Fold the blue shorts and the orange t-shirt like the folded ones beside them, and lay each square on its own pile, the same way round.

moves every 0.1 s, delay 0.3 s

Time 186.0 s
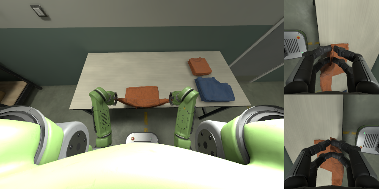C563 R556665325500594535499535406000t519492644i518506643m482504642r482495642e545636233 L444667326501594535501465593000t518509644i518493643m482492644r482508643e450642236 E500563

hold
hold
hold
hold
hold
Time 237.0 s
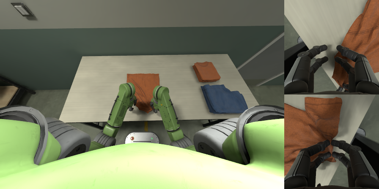C563 R525681312500600499535500406000t518490643i518506642m482507643r482491643e549637242 L477679318500600500545500589025t519521646i518480647m482481646r482519646e450636249 E500563

L499501515501507500500t500503500i500497500m500496500r500504500
L499503515501507500500t500503500i500497500m500496500r500504500
L499505515500508500500
L499507515500508500500t500503500i500497500m500497500r500503500
L499508516501507500500i500497500m500497500r500503500
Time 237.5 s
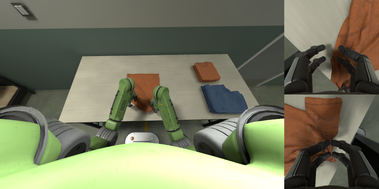C563 R525681312500600499535500406000t518490643i518506642m482507643r482491643e549637242 L476680327500600500558500582035t519525646i518475647m482475646r482525646e452636256 E500563

L499508514501507500500
L500505508
hold
hold
hold
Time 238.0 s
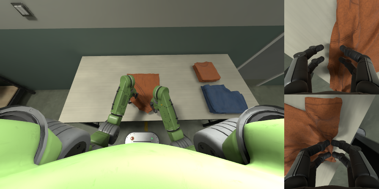C563 R525681312500600499535500406000t518490643i518506642m482507643r482491643e549637241 L476684334500600500568500574041t519528646i518471647m482471647r482529646e453636262 E500563

L501505499
L502512499
L502515500
L502515500
L502515499
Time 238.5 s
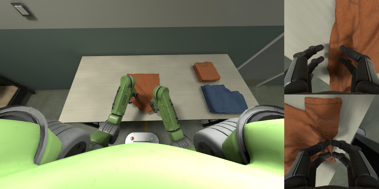C563 R525681312499600499535500406000t518490643i518506642m482507643r482491643e549637242 L476686335500600500567500574042t519528646i518471647m482471647r482529646e453636262 E500563

L502514499
L501508499
L501502499
L500500499
hold
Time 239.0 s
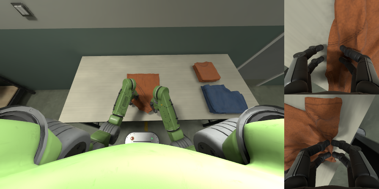C563 R525681312499600499535500406000t518490643i518506642m482507643r482491643e549637242 L477693335500600500567500574042t519528646i518471647m482471647r482529646e453638261 E500563

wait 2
L500500499501501500500
L500501499502501498500
L500502498503500497500
L499502499
hold
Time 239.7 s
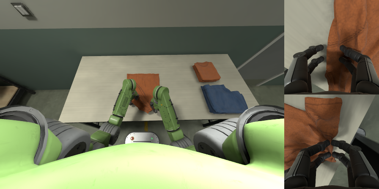C563 R525681312499600499535500406000t518490643i518506642m482507643r482491643e549637242 L477694335501600502568498573042t519528646i518471647m482471647r482529646e453638260 E500563

L500501500
hold
L500501499
L500501499
L500501499
